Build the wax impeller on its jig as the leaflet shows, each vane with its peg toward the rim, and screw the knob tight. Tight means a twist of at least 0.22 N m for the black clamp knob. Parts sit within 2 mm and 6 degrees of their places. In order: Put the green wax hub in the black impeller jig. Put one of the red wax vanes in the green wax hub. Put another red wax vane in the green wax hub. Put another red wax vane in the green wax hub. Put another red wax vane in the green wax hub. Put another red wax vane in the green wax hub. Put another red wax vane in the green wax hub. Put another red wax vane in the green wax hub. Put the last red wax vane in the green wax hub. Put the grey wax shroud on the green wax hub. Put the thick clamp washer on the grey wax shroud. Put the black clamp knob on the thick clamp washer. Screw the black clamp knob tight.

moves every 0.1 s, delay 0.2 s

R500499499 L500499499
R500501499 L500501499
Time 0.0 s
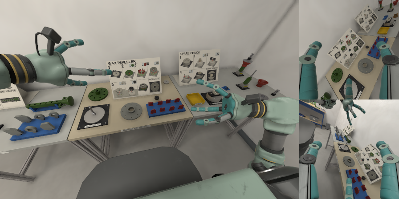C546 R544569311404514525525505597142t500418647i571541647m429541647e610621261 L447543332541540582589500455142t500582647i571459647m429459647e362546262 E488546

R500508499e500509501 L500508499e500510501
R500517499e500518501 L500517498e500519501
R500527498e499527499 L500527498e500528500
R500532499e499531497 L500533499e500533500
R500532499e499531497 L500532499e500533500
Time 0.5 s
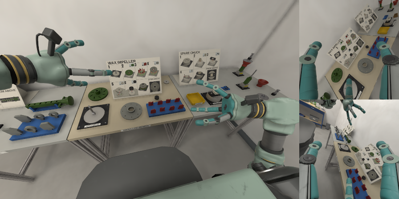C546 R544570311404514525525505597142t500418647i571541647m429541647e609621261 L447543332541540582589500455142t500582647i571459647m429459647e362546262 E488546

R500530499e499530498 L500531499e500531500
R500528499e500528500 L500527498e500529500
R500526498e500528502 L500526498e500528500
R500524499e502527504 L500523499e501527501
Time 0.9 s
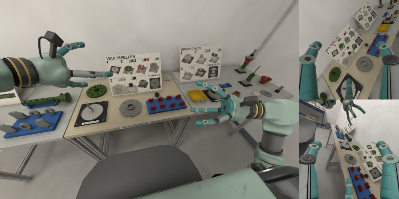C546 R544571311404514524525505597142t500418647i571541647m429541647e609622260 L447545332541540582589500455142t500582647i571459647m429459647e362547262 E488546

R500518499e503522508 L500517499e501522502
hold
hold
hold
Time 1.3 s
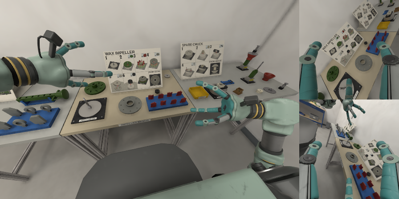C546 R544570311404514525525505597142t500418647i571541647m429541647e609622260 L447544332541540582589500455142t500582647i571459647m429459647e362547262 E488546

R500499498
hold
hold
L500500499
B502502503
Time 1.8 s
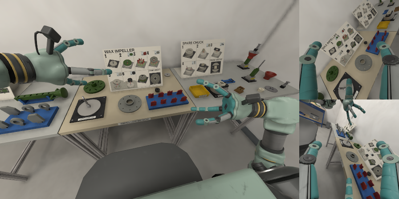C546 R544569311404514524525505597142t500418647i571541647m429541647e610621261 L447542332541540582589500455142t500582647i571459647m429459647e362546262 E488546

B510509511
B522520523
B533530535
B541537544
B544540547
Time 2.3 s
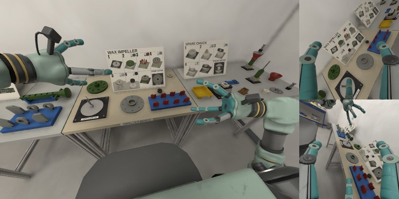C545 R543569311404514525525505597142t500418647i571541647m429541647e607621264 L447542332541540582589501455142t500582647i571459647m429459647e359546264 E488546

B542538545
B535532539
B525524529
B513513515
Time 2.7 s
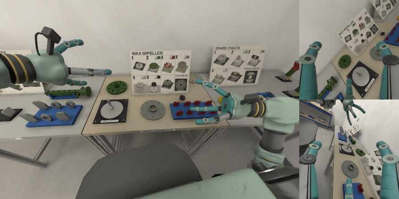C546 R544569310404515524525506597142t500418647i571541647m429541647e611621260 L447543332541540582590500455142t500582647i571459647m429459647e363546261 E488546

hold
B500500501
B501500501
B503501502
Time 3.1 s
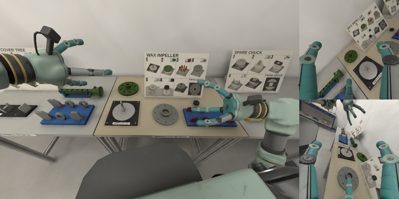C546 R545569310404515524525505597142t500418647i571541647m429541647e612621260 L448543331541540582589500455142t500582647i571459647m429459647e364545262 E489546

B504503503
B504504504
B504504505
B505504505
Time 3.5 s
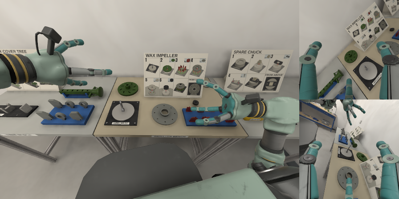C546 R544569311404514524525505597142t500418647i571541647m429541647e609621262 L447543332541540582589500455142t500582647i571459647m429459647e362546262 E488546

B506505506
B506505507
B506506507
B507506507
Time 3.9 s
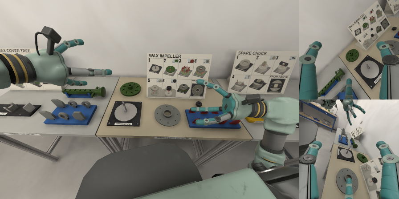C546 R544569311404514525525505597142t500418647i571541647m429541647e609621262 L447542332541540582589500455142t500582647i571459647m429459647e362546262 E488546

B508507508
B508507509
B508507509
B509507509
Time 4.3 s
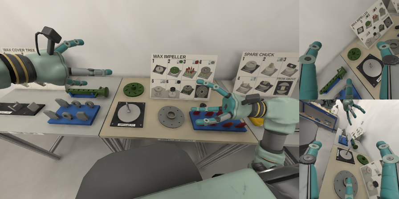C546 R544569311404514524525505597142t500418647i571541647m429541647e609621262 L447543332541540582589500455142t500582647i571459647m429459647e362546262 E488546

B509507509
B509508509
B508508509
B509508509
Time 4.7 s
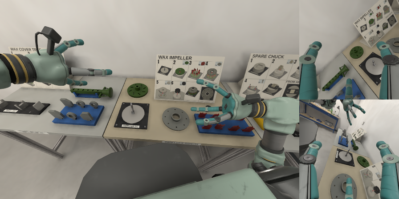C546 R544569311404514524525505597142t500418647i571541647m429541647e610621261 L447543332541540582589500455142t500582647i571459647m429459647e362546262 E488546

B508507509
B508507509
B508507509
B508507509
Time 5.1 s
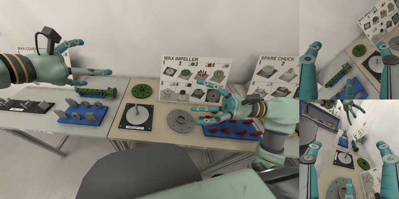C546 R544569311404514524525505597142t500418647i571541647m429541647e609621262 L447543332541540582589500455142t500582647i571459647m429459647e362546262 E488546

B508506508
B507506507
B507506507
B506505506
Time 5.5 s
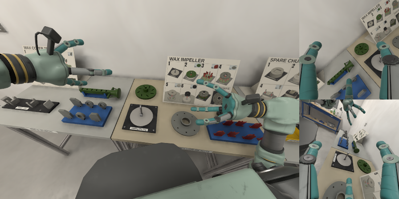C546 R544569311404514524525505597142t500418647i571541647m429541647e610621261 L447543332541540582589500455142t500582647i571459647m429459647e362546262 E488546

B505504506
B504504505
B504504505
B504503503
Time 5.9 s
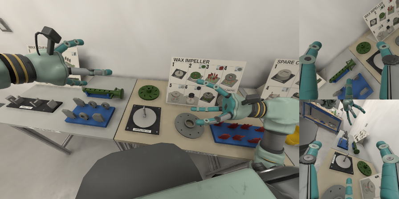C546 R544569311404514524525505597142t500418647i571541647m429541647e610621261 L447543332541540582589500455142t500582647i571459647m429459647e362546262 E488546

B503502503
B502502502
hold
hold
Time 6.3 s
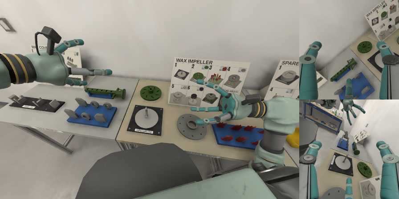C546 R544569311404514524525505597142t500418647i571541647m429541647e610621262 L447543332541540582589500455142t500582647i571459647m429459647e362546262 E488546

hold
hold
hold
hold
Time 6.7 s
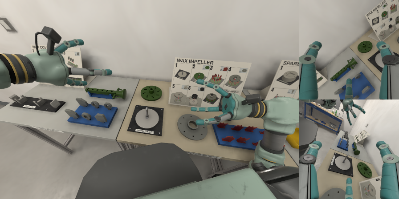C546 R544569311404514524525505597142t500418647i571541647m429541647e610621261 L447543332541540582589500455142t500582647i571459647m429459647e362546262 E488546

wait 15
E490500
E465500
E433500
E409500
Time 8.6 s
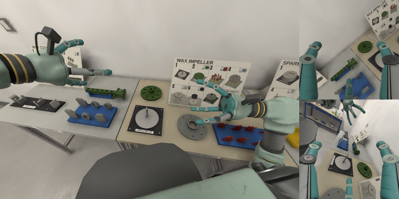C546 R544569311404514524525505597142t500418647i571541647m429541647e609621262 L447543332540540582590500456142t500582647i571459647m429459647e362546261 E488546

E403500
E419500
hold
hold
